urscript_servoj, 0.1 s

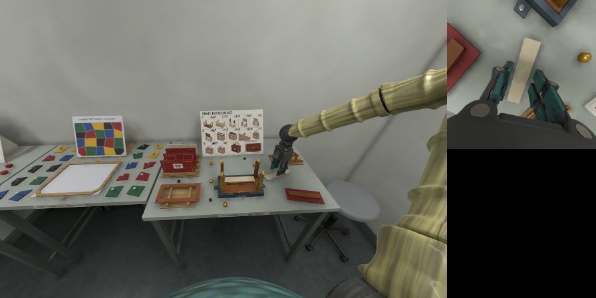R joints 146 49 5 111 -63 -48 -72, 642 -479 56, 0 1 -100, 99 12 0, 41. Torso joints 604. Base. Camera 135 -24 648, 78 -21 -60, -26 -97 0
servoj([2.5399, 0.8482, 0.0898, 1.9316, -1.0938, -0.8376, -1.2563])
rq_move(162)
set_torso([0.604])
set_base([0.000, 0.000, 0.0000])

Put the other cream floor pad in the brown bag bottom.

servoj([2.5340, 0.8460, 0.0877, 1.9328, -1.0999, -0.8269, -1.2505])
set_base([0.000, 0.000, 0.0002])
